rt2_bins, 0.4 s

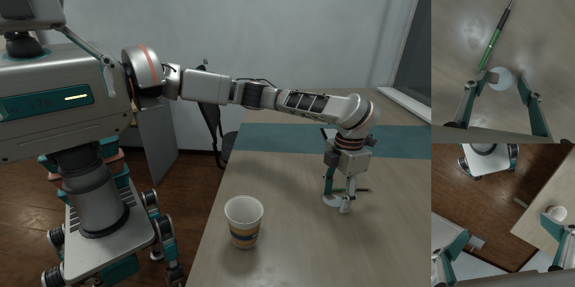R 415 54 392, 0 0 -100, 0 100 0, 144. L 597 627 18, 0 0 -100, 93 -37 0, 68. Camera 850 99 485, -77 43 -46, 52 85 -8

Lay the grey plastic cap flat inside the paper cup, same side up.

0 128 128 128 128 128 128 0 128 128 128 128 128 128 153
